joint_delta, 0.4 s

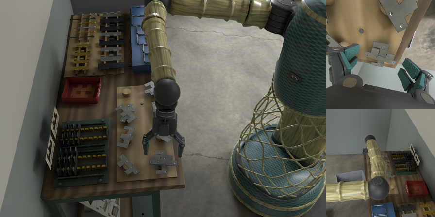R joints 101 41 78 104 -91 -62 14, 800 -77 61, 28 26 -93, -76 65 -4, 106. Torso joints 560. Camera 1198 470 1038, -40 -54 -74, -80 60 -1

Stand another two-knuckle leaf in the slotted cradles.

R491508503505498523523500
